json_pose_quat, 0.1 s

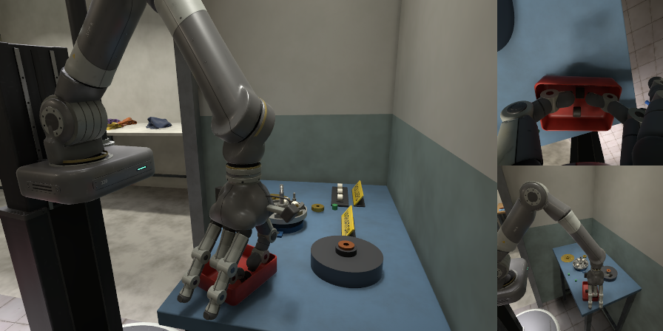R 558 -84 26, -1 -3 -100, -27 -96 3, 16, tips 0 -21 158, 30 115 165, 0 19 160, -30 115 165. Base. Camera 781 -529 361, -41 87 -26, 91 41 -4
{"arm": {"position": [0.558, -0.084, 0.026], "rotation": [0.017, 0.991, -0.134, -0.004], "gripper": 0.016, "thumb": [0.000, -0.021, 0.158], "index": [0.030, 0.115, 0.165], "middle": [0.000, 0.019, 0.160], "ring": [-0.030, 0.115, 0.165]}, "base": [0.000, 0.000, 0.000]}

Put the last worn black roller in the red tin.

{"arm": {"position": [0.558, -0.084, 0.040], "index": [0.030, 0.123, 0.158], "middle": [0.000, 0.018, 0.160], "ring": [-0.030, 0.124, 0.158]}}
